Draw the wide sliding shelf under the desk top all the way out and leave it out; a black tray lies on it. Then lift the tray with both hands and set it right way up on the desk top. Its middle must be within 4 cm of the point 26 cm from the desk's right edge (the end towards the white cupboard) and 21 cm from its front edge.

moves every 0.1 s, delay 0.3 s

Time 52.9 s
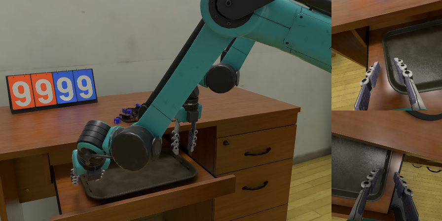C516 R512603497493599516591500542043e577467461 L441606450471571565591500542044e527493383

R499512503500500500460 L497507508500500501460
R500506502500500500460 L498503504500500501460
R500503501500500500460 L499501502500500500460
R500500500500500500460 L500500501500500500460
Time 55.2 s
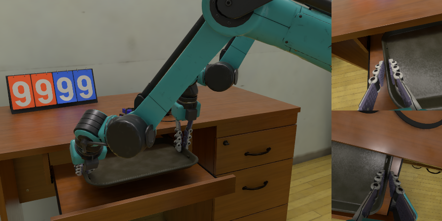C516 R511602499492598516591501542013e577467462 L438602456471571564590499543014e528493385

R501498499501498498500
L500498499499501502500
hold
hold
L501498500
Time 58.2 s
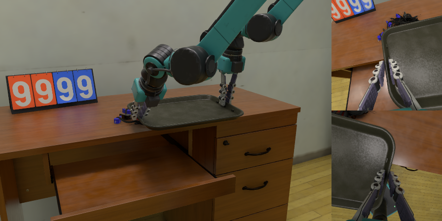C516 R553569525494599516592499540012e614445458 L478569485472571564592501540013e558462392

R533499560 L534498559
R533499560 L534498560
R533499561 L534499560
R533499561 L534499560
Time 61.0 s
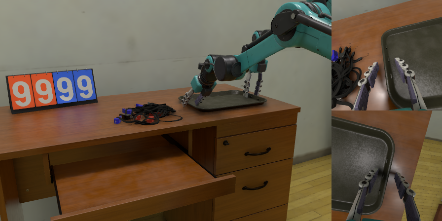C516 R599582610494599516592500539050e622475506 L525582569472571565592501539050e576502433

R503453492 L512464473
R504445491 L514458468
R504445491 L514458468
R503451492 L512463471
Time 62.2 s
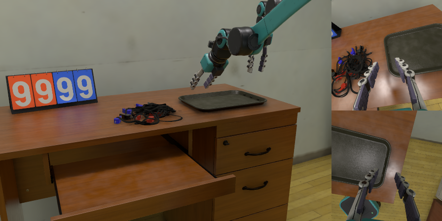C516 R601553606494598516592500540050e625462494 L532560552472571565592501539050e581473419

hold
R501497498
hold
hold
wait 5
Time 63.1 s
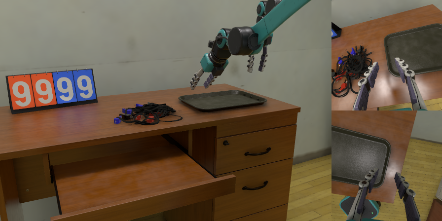C516 R601553605494598516592500540050e625462494 L532560552472571565592501539050e581473419

hold
hold
hold
hold
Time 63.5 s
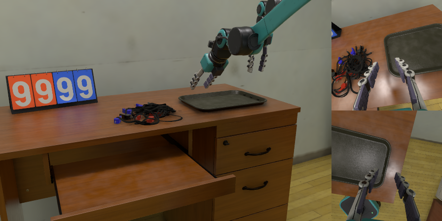C516 R601553605494598516592500540050e625462494 L532560552472571565592501539050e581473419

hold
hold
hold
hold
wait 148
done
